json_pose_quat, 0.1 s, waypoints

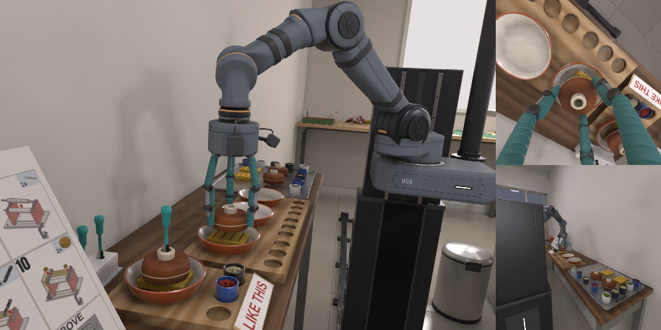R 453 -404 81, 0 0 -100, 17 99 0, 76. Base. Camera 1154 -192 359, -94 -24 -22, -26 96 5
{"arm": {"position": [0.453, -0.404, 0.081], "rotation": [0.001, -0.084, -0.996, -0.001], "gripper": 0.076}, "base": [0.000, 0.000, 0.000]}

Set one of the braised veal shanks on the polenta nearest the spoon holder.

{"arm": {"position": [0.453, -0.405, 0.067], "rotation": [-0.002, -0.084, -0.996, -0.003], "gripper": 0.075}}
